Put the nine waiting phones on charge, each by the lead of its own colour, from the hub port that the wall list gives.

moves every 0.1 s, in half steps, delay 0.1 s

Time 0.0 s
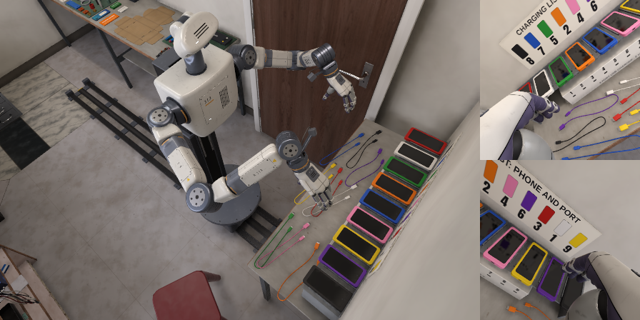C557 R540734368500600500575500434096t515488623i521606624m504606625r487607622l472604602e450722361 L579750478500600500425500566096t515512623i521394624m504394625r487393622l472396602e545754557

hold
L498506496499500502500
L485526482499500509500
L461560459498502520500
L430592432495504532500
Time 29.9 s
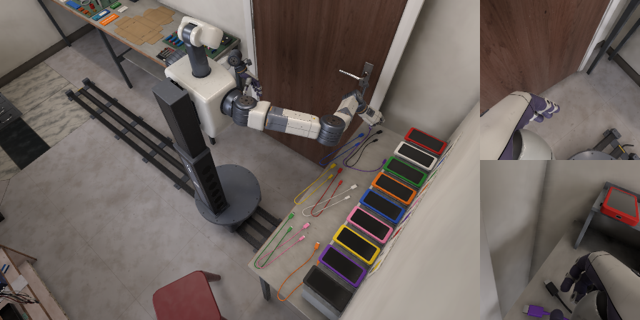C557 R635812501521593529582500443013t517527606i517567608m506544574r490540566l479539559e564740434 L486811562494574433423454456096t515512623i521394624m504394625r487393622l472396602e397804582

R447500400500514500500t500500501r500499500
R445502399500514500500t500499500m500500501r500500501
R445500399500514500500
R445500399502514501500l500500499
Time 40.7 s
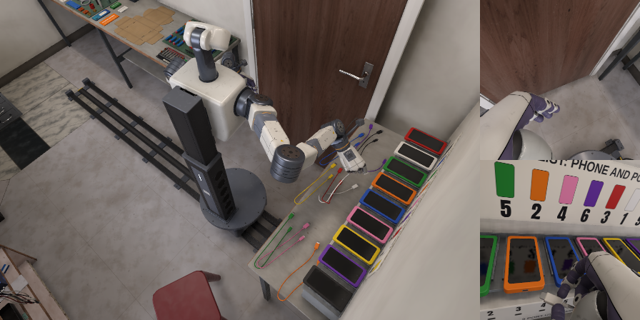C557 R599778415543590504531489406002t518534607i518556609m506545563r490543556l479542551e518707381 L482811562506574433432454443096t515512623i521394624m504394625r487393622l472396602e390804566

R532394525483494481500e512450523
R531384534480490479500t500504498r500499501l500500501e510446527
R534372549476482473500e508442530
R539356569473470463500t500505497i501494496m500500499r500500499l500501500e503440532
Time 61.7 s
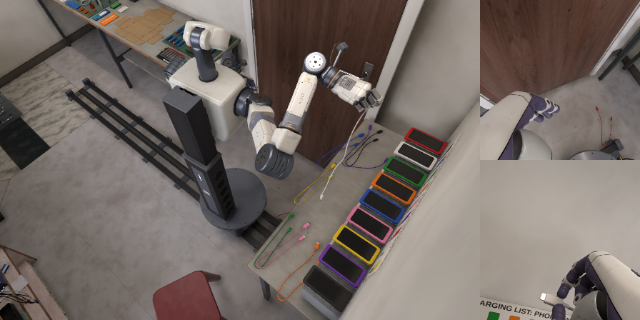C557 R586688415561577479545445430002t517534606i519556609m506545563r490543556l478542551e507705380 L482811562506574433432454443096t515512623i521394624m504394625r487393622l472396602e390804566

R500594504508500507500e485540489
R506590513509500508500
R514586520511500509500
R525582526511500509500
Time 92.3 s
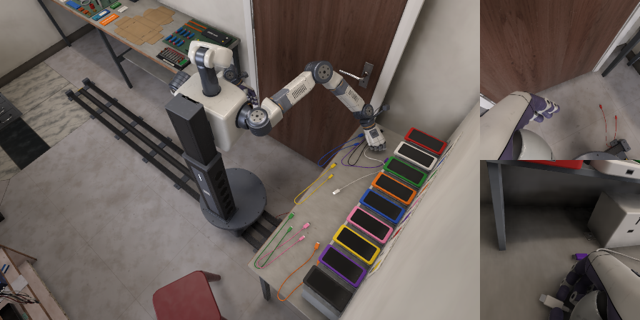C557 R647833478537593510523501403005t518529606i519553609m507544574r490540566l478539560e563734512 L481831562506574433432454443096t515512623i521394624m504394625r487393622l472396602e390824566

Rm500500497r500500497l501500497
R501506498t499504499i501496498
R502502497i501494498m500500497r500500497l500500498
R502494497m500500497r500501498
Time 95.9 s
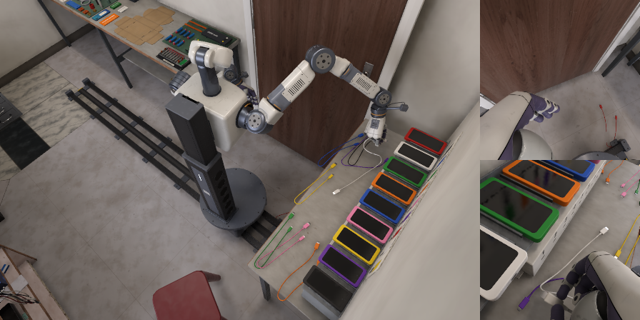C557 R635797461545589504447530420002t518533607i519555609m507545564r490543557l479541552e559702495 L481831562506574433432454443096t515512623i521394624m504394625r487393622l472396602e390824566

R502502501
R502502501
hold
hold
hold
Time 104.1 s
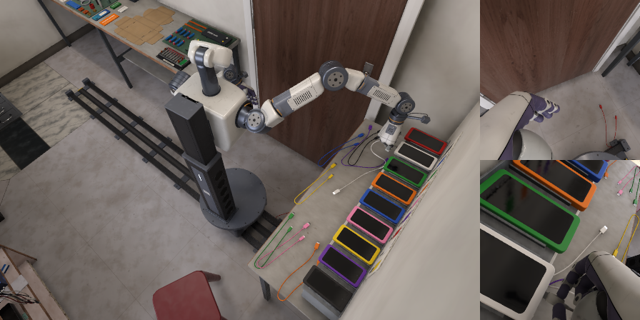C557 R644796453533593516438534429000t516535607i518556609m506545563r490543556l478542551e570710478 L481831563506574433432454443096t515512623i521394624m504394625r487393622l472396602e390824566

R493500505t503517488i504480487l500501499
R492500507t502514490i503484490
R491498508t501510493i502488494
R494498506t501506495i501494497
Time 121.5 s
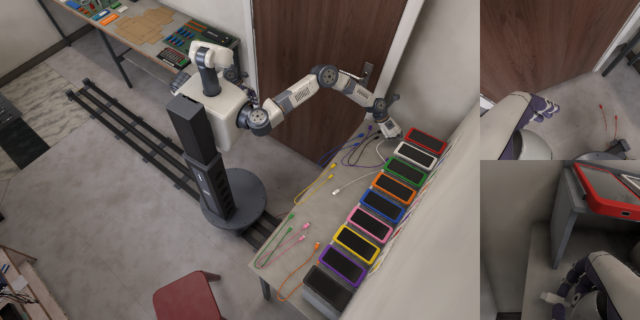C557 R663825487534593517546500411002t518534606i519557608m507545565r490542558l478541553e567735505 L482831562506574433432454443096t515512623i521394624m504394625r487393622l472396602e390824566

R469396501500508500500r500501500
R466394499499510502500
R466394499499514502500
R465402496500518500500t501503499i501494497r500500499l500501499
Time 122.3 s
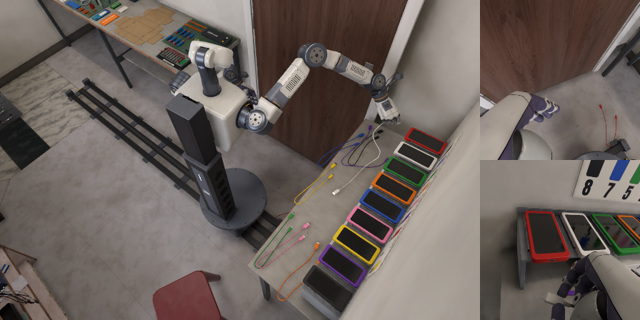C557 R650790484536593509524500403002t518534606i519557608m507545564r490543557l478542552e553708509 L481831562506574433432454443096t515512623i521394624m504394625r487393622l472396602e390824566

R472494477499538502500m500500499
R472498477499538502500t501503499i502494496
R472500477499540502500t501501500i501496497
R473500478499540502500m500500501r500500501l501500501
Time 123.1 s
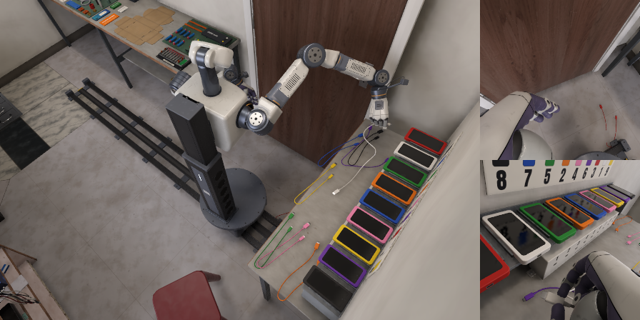C557 R638788474534593487468499405002t518534606i519557608m507545564r490543557l478541552e553713512 L482831562506574433432454443096t515512623i521394624m504394625r487393622l472396602e390824566

R475502474499538502500
R478506474499540502500
R483516469500540500500
R490526465500536500500
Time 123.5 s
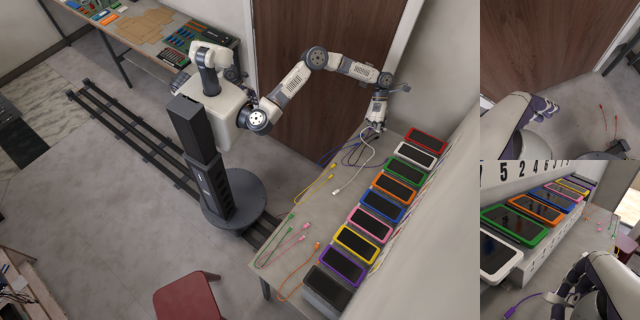C557 R633788469528593478443498418002t518534606i519557608m507545565r490542557l478541552e557717511 L482831562506574433432454443096t515512623i521394624m504394625r487393622l472396602e390824566

R507540465500522500500
R522548469501510503500e537538468
R520536481e526526475
R508514493500500500500e510508490
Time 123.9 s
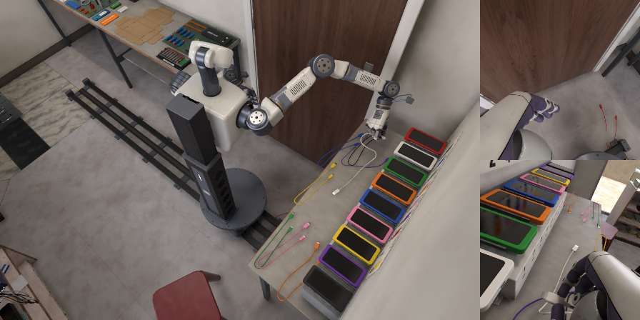C557 R634796462523594473430498429002t518534606i519557608m507545565r490542557l478541552e564724506 L482831562506574433432454443096t515512623i521394624m504394625r487393622l472396602e390824566

hold
hold
hold
hold
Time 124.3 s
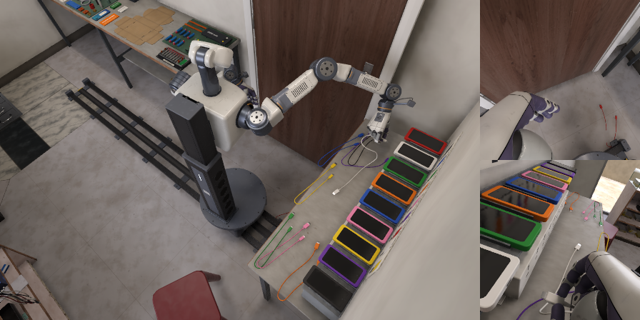C557 R634797461523594473430497429002t518534606i519557608m507545565r490542557l478541552e565725504 L481831562506574433432454443096t515512623i521394624m504394625r487393622l472396602e390824566

hold
R501500498
hold
hold
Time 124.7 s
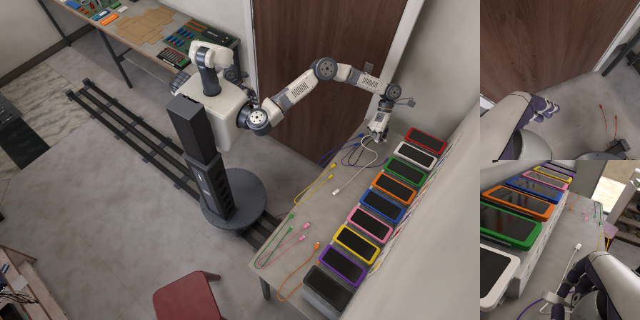C557 R635798461523594474430498429002t518534606i519557608m507545565r490542557l478541552e565725504 L482831562506574433432454443096t515512623i521394624m504394625r487393622l472396602e390824566

hold
R519500483503496502500
R535498467504494505500
R537500464504494505500
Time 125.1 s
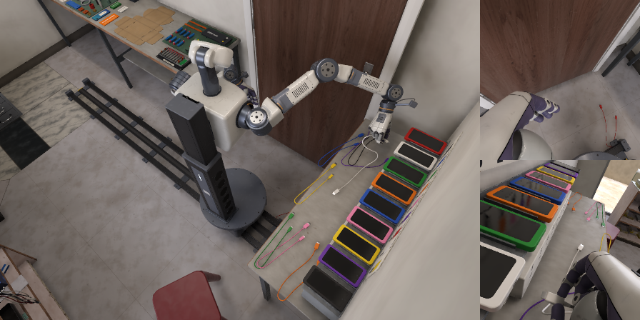C557 R637797459523594475431498428002t518534606i519557608m507545565r490542557l478541552e566725503 L481831562506574433432454443096t515512623i521394624m504394625r487393622l472396602e390824566

R529500473504496505500
R515498486
R505498496
hold
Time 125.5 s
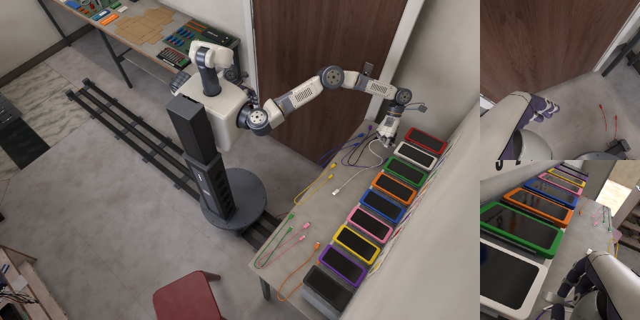C557 R642797454521595478432497426002t518534606i519557608m507545565r490542557l478541552e571728496 L482831562506574433432454443096t515512623i521394624m504394625r487393622l472396602e390824566

hold
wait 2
R503500499
R504500498500498500500
R505500496
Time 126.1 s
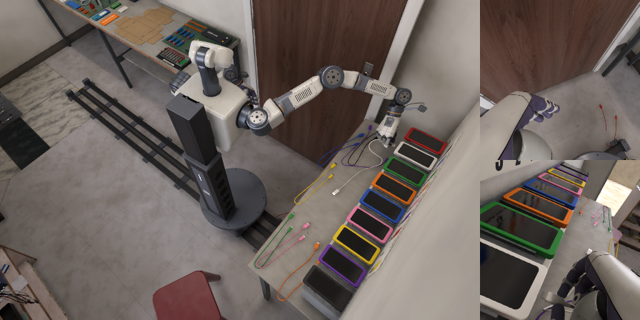C557 R642797454521595478433498426002t518534606i519557608m507545565r490542557l478541552e571729496 L482831562506574433432454443096t515512623i521394624m504394625r487393622l472396602e390824566

R505500496
R505500496
R506500494
R505500496t499502499r500500501
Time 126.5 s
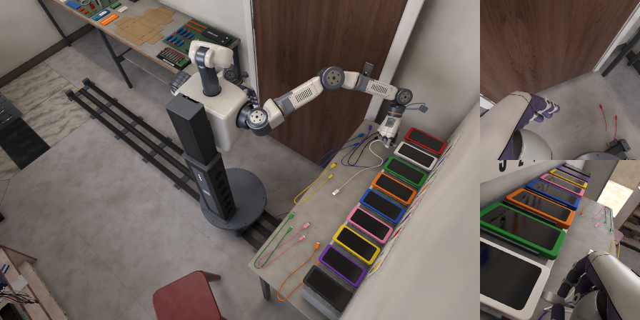C557 R643797453521595478433497426002t518534606i519557608m507545565r490542557l478541552e572729495 L482831562506574433432454443096t515512623i521394624m504394625r487393622l472396602e390824566

Rt499503498i501494497r500501500
Rt500504498m500500499r500501499
Rt501505498i502493496m500500498l500500499
Rt501508497i502489494m500500499
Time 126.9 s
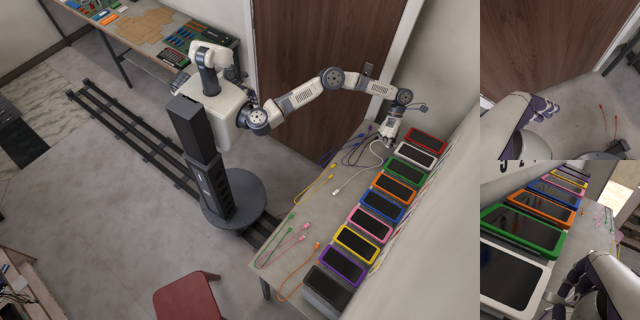C557 R643797453521595478433498426002t517534606i518557608m507545565r490543557l478541552e572729494 L482831562506574433432454443096t515512623i521394624m504394625r487393622l472396602e390824566

R504502498500502500500t502517491i504481487m500500501r500499501l500500501
R506500497500506500500t504527482i506474478
R508500498500508500500t505528480i507473475m499500500r499500500l501500500
R508500498498506499500t506528480i508472475m500500499
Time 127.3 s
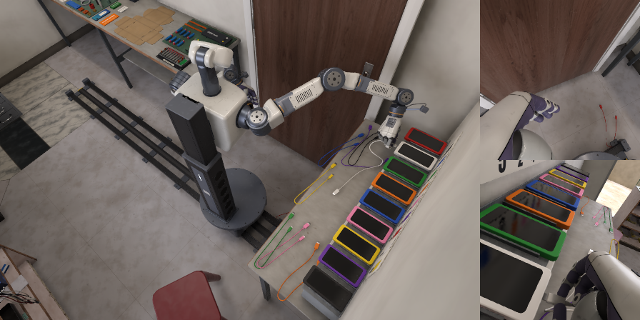C557 R644797453521595477432497427000t516535605i518557608m507545565r490542558l478541552e573730494 L481831562506574433432454443096t515512623i521394624m504394625r487393622l472396602e390824566

R508500498498504499500i508471474r500501498l500500499
Rm500500499
Ri508470473
hold
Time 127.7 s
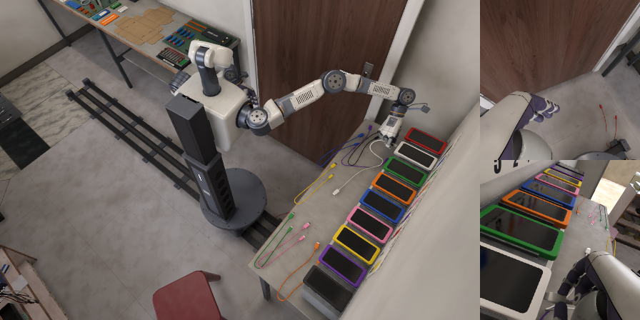C557 R644797453520595476429497429000t516537605i518558609m507545564r490543556l478541551e574732492 L481831562506574433432454443096t515512623i521394624m504394625r487393622l472396602e390824566

hold
R505502496495504493500
R506504497491506488500
R509504496492504491500
R511502493496502495500
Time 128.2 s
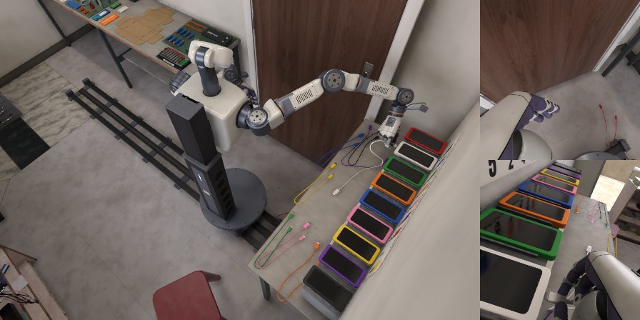C557 R644797453524593472427498432000t516538605i518558609m506545563r490543556l478541551e573732494 L481831562506574433432454443096t515512623i521394624m504394625r487393622l472396602e390824566

R510502490
R511502488
Rt507525482
hold
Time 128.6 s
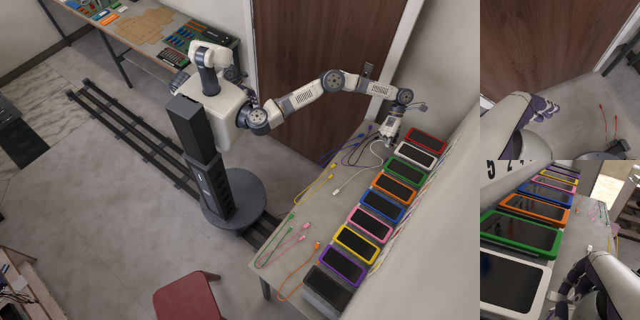C557 R645797453525592471427498432000t515538605i518558608m506545563r490543556l478541551e573733494 L481831562506574433432454443096t515512623i521394624m504394625r487393622l472396602e390824566

hold
R510502490496496495500
R509504489492494491500t507526480i508470476
R511502488
R515502486
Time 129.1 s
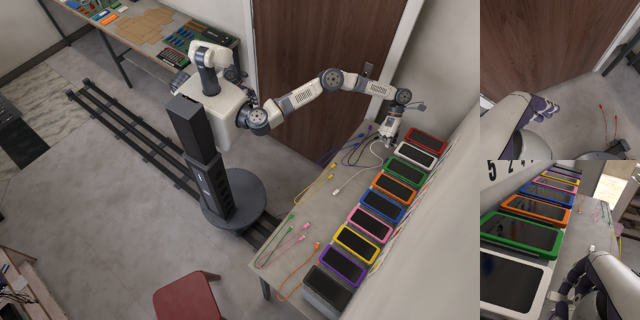C557 R645798453528591469428499431000t515538605i518558608m506545563r490543556l478541551e572733497 L481831562506574433432454443096t515512623i521394624m504394625r487393622l472396602e390824566

R516502484498498499500
R517502482
hold
R516504484
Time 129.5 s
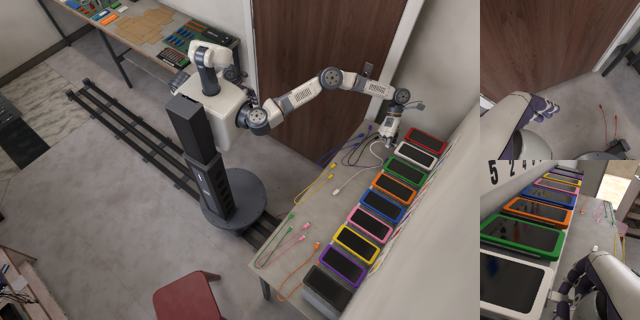C557 R645797452530590468428499430000t514539604i518559608m506545563r490543556l478541551e572733497 L481831563506574433432454443096t515512623i521394624m504394625r487393622l472396602e390824566

hold
hold
R507502492t508523483i507470477
R501500498t508520486i506473481m500501499l500501499
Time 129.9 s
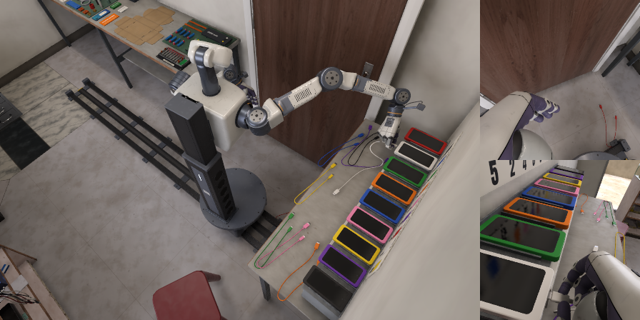C557 R646797452530590468428499430000t513539604i518559608m506545563r490543556l478541551e572733497 L481831563506574433432454443096t515512623i521394624m504394625r487393622l472396602e390824566

R498502503t507516490i505476485r500501499
R495500504t506513493i504480489
R493498508t504510494i503484491
R493498508t504510495i503487492
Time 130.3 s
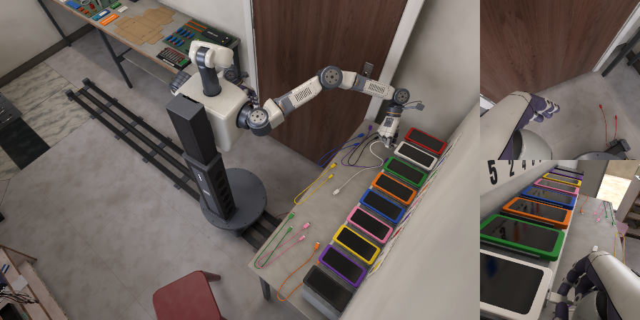C557 R645798453530590468428499430000t515537605i518557609m506546562r490544555l478542550e571732499 L482831562506574433432454443096t515512623i521394624m504394625r487393622l472396602e390824566

R494500506t502508495i502489493
Rt502506497i502491495
Rt501503499i501494497
Rt501502499r500499501l501499501
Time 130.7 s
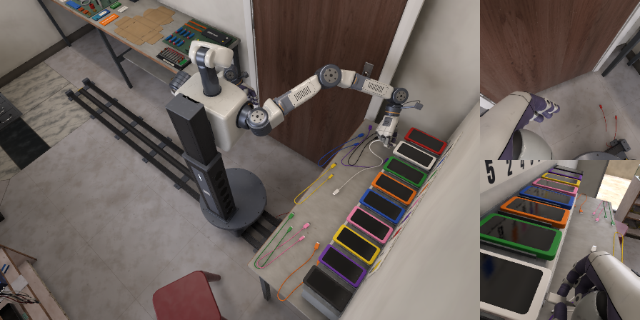C557 R644798454530590468429499430000t516536605i518557609m506546562r490544555l478542550e570731500 L482831562506574433432454443096t515512623i521394624m504394625r487393622l472396602e390824566

Rt501503499m500499501
Ri501495497m500499502
Rr500500501l501500501
Rt500504498
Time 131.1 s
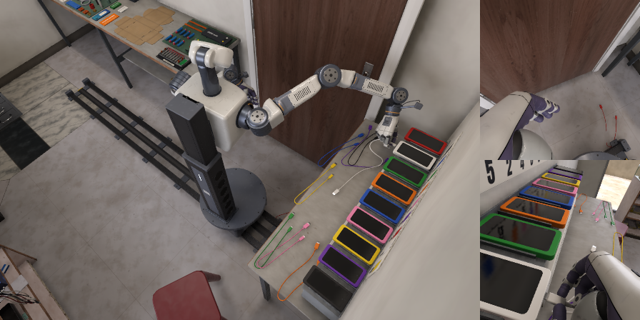C557 R644798454530590468429499430001t516535606i518557609m506545563r490543556l478541551e570731500 L482831562506574433432454443096t515512623i521394624m504394625r487393622l472396602e390824566

Rm500500501
hold
hold
R503500499502500504500t500508496i502492495m500500501r500499501l500499501
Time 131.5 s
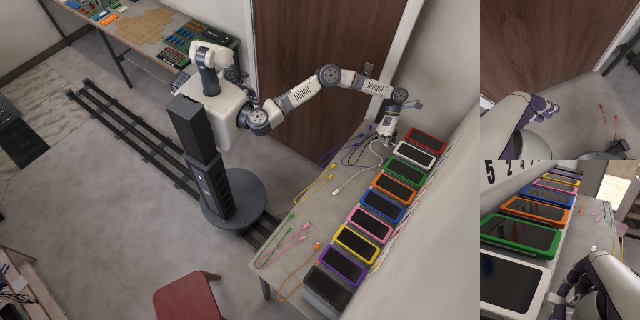C557 R644798454530590468429499430001t516535606i518557609m506545565r490543557l479542552e570731500 L482831562506574433432454443096t515512623i521394624m504394625r487393622l472396602e390824566

R504500498506500506500t501513493i503487492
R505500496508500507500t501515492i503484490m500500499r499500500
R507498495506500506500t502518490i504481487r499501499l500501499
R509500496504500505500t504520488i505479485r500501498
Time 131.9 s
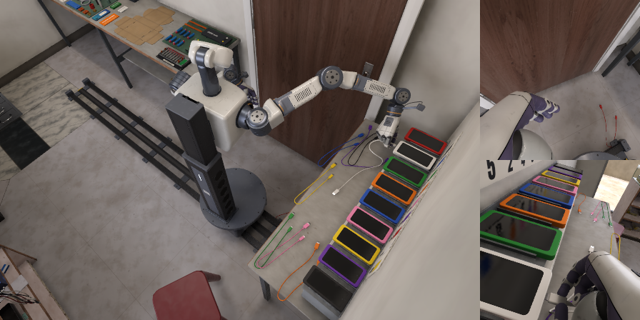C557 R644798453526592471428499430000t514536605i518557609m506544565r490542558l478541553e571731498 L481831562506574433432454443096t515512623i521394624m504394625r487393622l472396602e390824566

R510500494t505522485i505476481m500500499
R509500496t505524483i506474479l500500499
R509500496t506526480i507472475
Rt506527479i507471474
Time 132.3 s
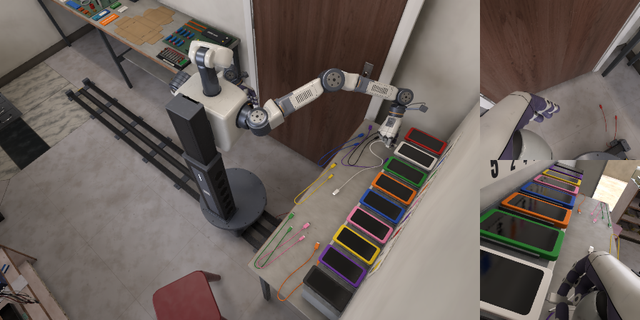C557 R645797453525593472428498430000t514537605i518558609m506544563r490543556l478542551e573732495 L481831562506574433432454443096t515512623i521394624m504394625r487393622l472396602e390824566

Rt507527479i507470474m500501499
hold
hold
hold
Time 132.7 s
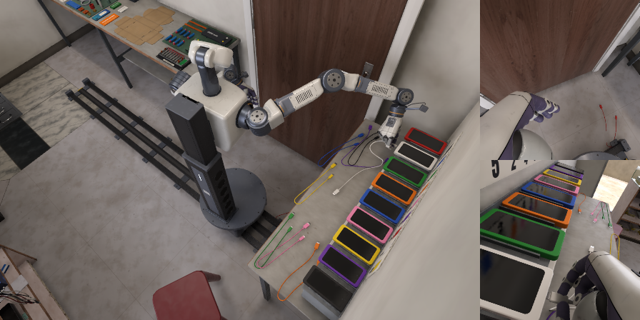C557 R645798453525593472428498430000t514539605i518559609m506545562r490543556l478541551e573733495 L481831562506574433432454443096t515512623i521394624m504394625r487393622l472396602e390824566

hold
R501500498t504515491i504481489
R497500498500500500500t500499500i500499500
Rt500498500i500502500
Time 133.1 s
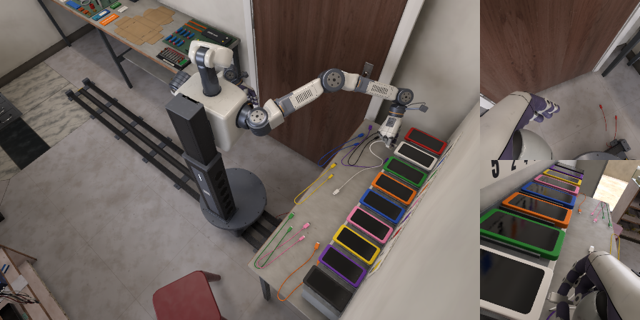C557 R645798453525593472428499430000t514538605i518558609m506545562r490543556l478541551e573733495 L482831562506574433432454443096t515512623i521394624m504394625r487393622l472396602e390824566

R498500499t500496499i500504499
Rt501492501i499508499m500499503r500499502l500499501
R499500502t503491502i499507499m500498507r500498504l501497503
R495500504500498500500t503494501i499504499m500498507r500499503l501498505e497488501
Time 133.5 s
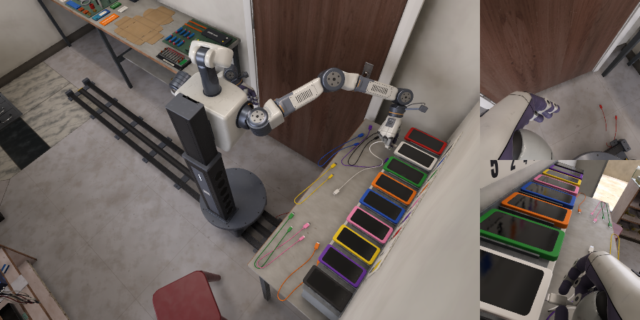C557 R645798452525593473428499430008t514531605i518565609m506545564r490542557l478541552e572732495 L482831562506574433432454443096t515512623i521394624m504394625r487393622l472396602e390824566

R489502507500494500500t503499500i500500499m500499507r500499506l501499503e489480512
R482502511501488498500m500500505l500500502
R481500512501488498500i500499500r500499505l500500502
R486500508501492498500r500500502
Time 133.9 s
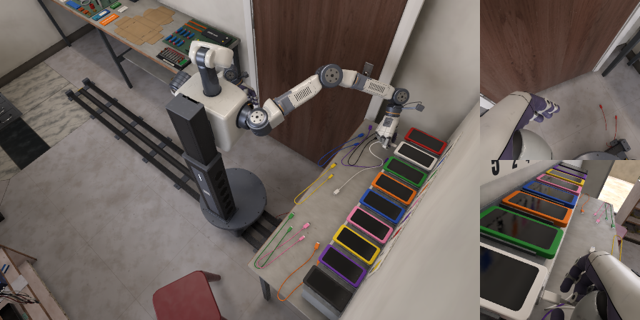C557 R642798454527593474432499426011t517529606i517566608m506543573r490541563l478539556e570728498 L482831562506574433432454443096t515512623i521394624m504394625r487393622l472396602e390824566

Rm500500501r500500502l501500502
hold
Rl500500502
hold
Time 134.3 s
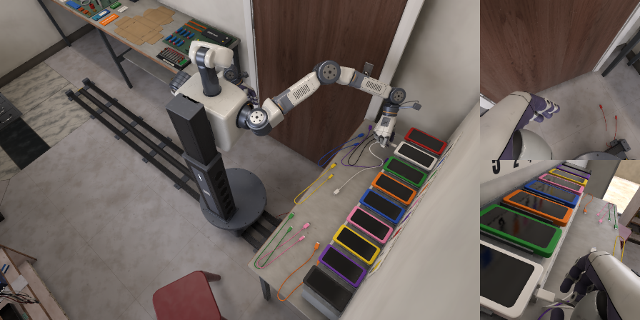C557 R641798455528593475434500425011t517529606i517566608m506543574r490541566l479539558e568726500 L482831562506574433432454443096t515512623i521394624m504394625r487393622l472396602e390824566

R498502499495494493500
R498504499487488486500
R497504501483486481500
R496504500483486481500
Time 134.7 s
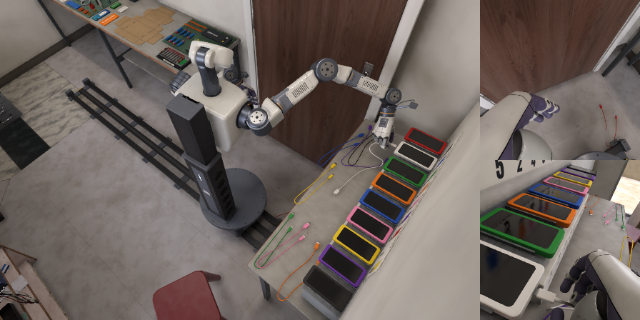C557 R641799454535589472438500421011t517529606i517566608m506543574r490541566l478539559e566726504 L482831562506574433432454443096t515512623i521394624m504394625r487393622l472396602e390824566

R498506496483486481500
R499506497484486484500
R498504499490490490500
R499500502496496495500
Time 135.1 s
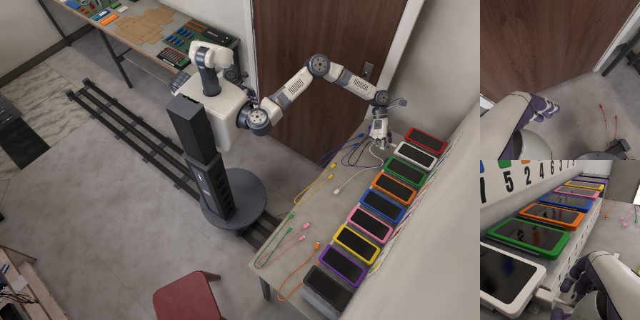C557 R641799454549581467446498416011t517529606i517566608m506543574r490541566l478539559e560729513 L482831562506574433432454443096t515512623i521394624m504394625r487393622l472396602e390824566

hold
hold
Rt500504501i501495500
hold
Rt500504500i500495500
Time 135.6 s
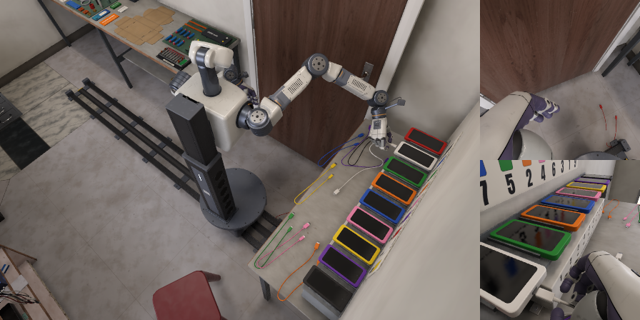C557 R641799454550580466447498415010t517530606i518565608m506543574r490541566l478539559e559729515 L482831562506574433432454443096t515512623i521394624m504394625r487393622l472396602e390824566

Ri500495500
Ri500495500
Rt500502500i501495500
Rt500503500i501495500
